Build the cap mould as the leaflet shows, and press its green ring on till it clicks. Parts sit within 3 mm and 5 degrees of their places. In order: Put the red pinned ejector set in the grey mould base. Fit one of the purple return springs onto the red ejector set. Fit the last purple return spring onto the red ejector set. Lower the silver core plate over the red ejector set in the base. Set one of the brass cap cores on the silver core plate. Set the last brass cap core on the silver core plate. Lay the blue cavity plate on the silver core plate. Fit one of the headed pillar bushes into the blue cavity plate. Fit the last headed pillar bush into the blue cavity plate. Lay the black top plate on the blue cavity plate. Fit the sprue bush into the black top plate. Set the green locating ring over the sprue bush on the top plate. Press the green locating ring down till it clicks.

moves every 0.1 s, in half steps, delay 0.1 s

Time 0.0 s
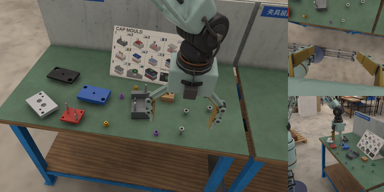C545 R532642368500600500599500485176e457481319

hold
B500496500
B500485500
B500471500
B500458499
B500450499
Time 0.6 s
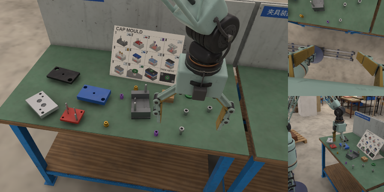C545 R543642367501600500599499485176e468481317

B500446499
B499446500
B499450500
B500459499
B501472499
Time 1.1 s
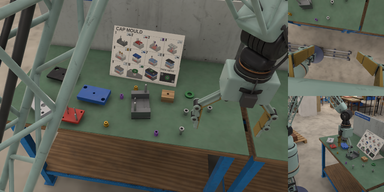C545 R571643362500600500599500485176e496481312

B500486500
hold
hold
hold
hold
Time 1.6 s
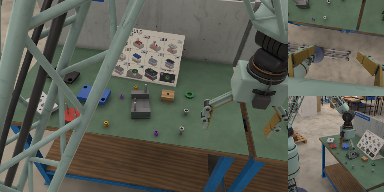C545 R574642361500600500599500485176e499481312

hold
hold
R487506506500498500460
R471510514500496500460
R452516524500492500460
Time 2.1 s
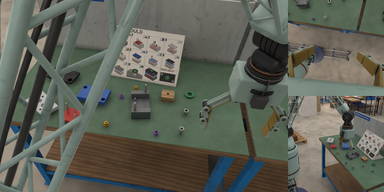C545 R571644363500600500599500486165e498481313

R435522530500488500460
R421526539500484500460
R412528544501482502468
R409530545501480502500
R408530544501478502500
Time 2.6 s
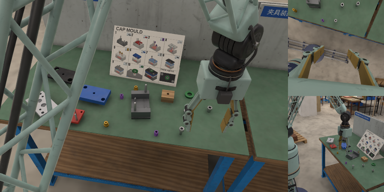C545 R550651373501600499600499502104e490479320

R407530546501476502500
R409530545502476504500
R409530545502474504500
R409530545502474504500
R406530545503474505500
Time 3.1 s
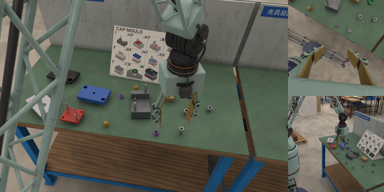C545 R524659386502600499597498525104e480480330

R409530545503472505500
R409530545502472504500
R409530545502472504500
R408530544502470504500
R409530545503470505500
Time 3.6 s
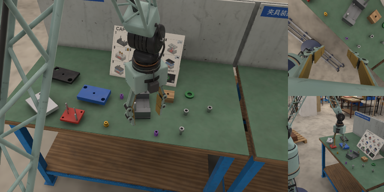C545 R499667398502600499586499550104e470483342

R407530546503472505500
R410530547502472504500
R409530545502472504500
R407530546503472505500
R409530545503472505500
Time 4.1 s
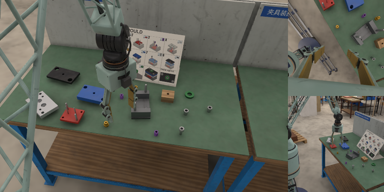C545 R473676411502600499570499572104e457488356

R409530545502472504500
R410530547502472504500
R408530548502472504500
R408532548502474504500
R407532546503476505500
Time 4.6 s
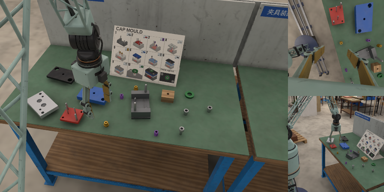C545 R448684423502600499549500587104e442496369

R407530546503476505500
R410530545502478504500
R411530546502480504500
R415530545502482504500
R426528539502484504500
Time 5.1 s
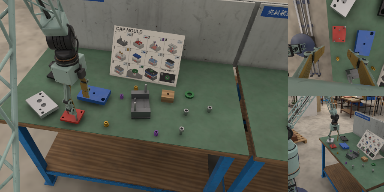C545 R424692435502600499530501595104e426505379

R437528531503488505500
R454526525503492505500
R469522518502494504500
R483516511504496503500
R493512504
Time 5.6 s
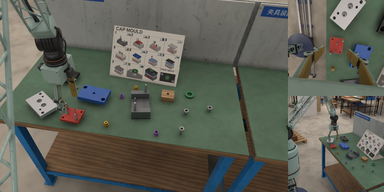C545 R412699441501600499522501597104e419511385

R498506501501498502500
hold
hold
hold
R500512500
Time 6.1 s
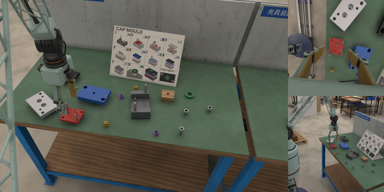C545 R412700441500600500521500598104e419511385

R500526500
R500544500
R500554500
R500556500503500501500
R500552500
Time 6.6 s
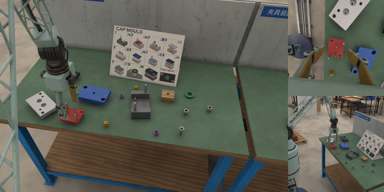C545 R412711441500600500521500598104e418520392

R501542497
R500532500
R500520500
R499510503
R500504500
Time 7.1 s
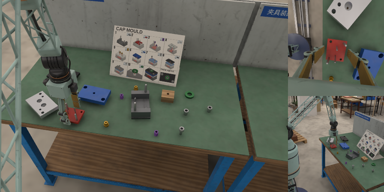C545 R412719441500600500521500598104e417525397

hold
hold
R500500500500500500460
R500500500500500500460
R500500500500500500460
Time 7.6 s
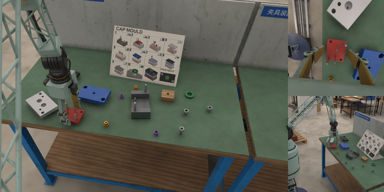C545 R412720441500600501521500598098e417525397

R500500500500500500460
R500500500500500500460
R500500500500500500490
R500500500500500500490
R500500500500500500490
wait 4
R501484502500502500500
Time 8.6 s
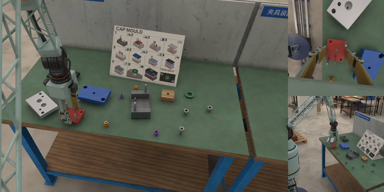C545 R412720441500600500521500598083e417525397

R505468502500504500500
R528452506500510500500
R551444513500516500500
R576448518498524501500
R592456523500530500500
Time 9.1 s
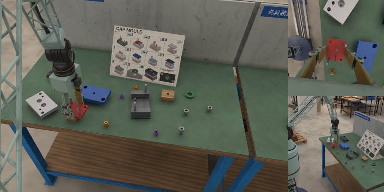C545 R422708444499600500534500594083e426517391

R600466526500536500500
R599468524499538498500
R594470523501536497500
R589472523503536496500
R589472521500536496500
